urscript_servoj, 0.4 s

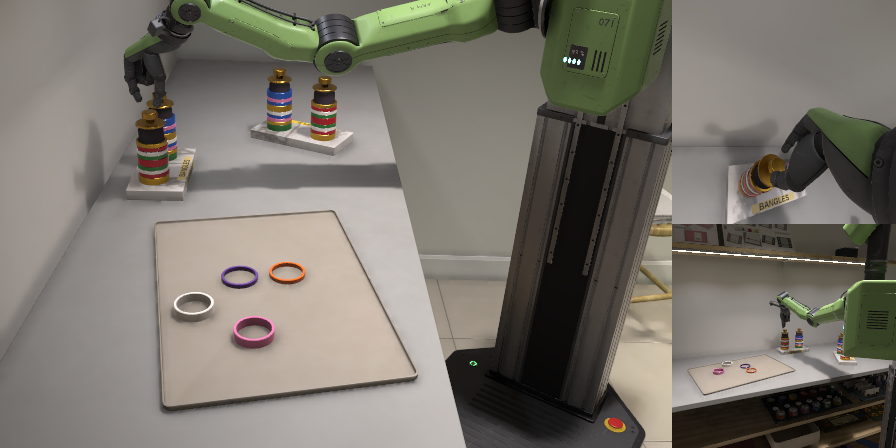R joints 54 51 52 -91 49, 502 -689 994, 0 0 -100, 4 -100 0, 19, tips 16 23 124, 15 71 125, 6 43 74, -10 40 66. Torso joints 657. Base. Camera 1401 349 1450, -74 -49 -47, -57 82 5
servoj([0.9425, 0.8844, 0.9085, -1.5946, 0.8606])
rq_move(204)
set_thumb([0.016, 0.023, 0.124])
set_index([0.015, 0.071, 0.125])
set_middle([0.006, 0.043, 0.074])
set_ring([-0.010, 0.040, 0.066])
set_torso([0.657])
set_base([0.000, 0.000, 0.0000])

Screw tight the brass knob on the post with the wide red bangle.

servoj([1.0582, 0.7958, 0.8894, -1.5589, 0.6432])
rq_move(205)
set_thumb([0.015, 0.023, 0.124])
set_index([0.014, 0.070, 0.125])
set_base([0.000, 0.000, -0.0002])
